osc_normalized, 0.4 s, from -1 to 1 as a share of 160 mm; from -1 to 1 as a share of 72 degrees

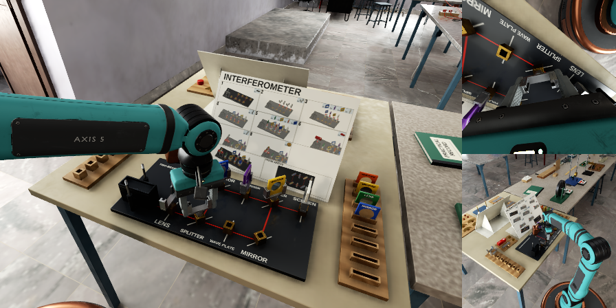R 520 -143 68, 0 1 -100, -88 48 0, 61. Base. Camera 200 -468 580, 64 47 -61, 61 -79 3

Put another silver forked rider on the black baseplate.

[0.000, -0.001, -0.022, 0.000, 0.000, 0.000, 0.07, 0.000, 0.000, 0.000]
